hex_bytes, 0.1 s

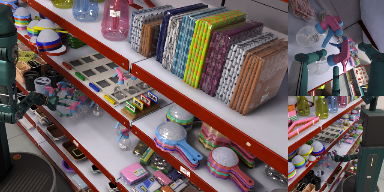R -305 1206 1580, 97 24 -2, 10 -49 -87, 81, tips 0 -37 152, 63 37 152, -32 18 152. Base. Camera 1315, 6 56 83, 99 -12 0

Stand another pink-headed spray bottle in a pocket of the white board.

800800800800800800724800800800800800800800800800800800800
